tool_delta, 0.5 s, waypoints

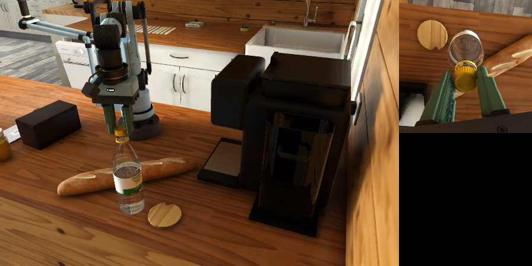R -189 380 666, 0 100 0, -100 0 10, 30. Camera 633, 0 51 86, 100 1 0

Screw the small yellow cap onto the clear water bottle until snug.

R500500514500500543470
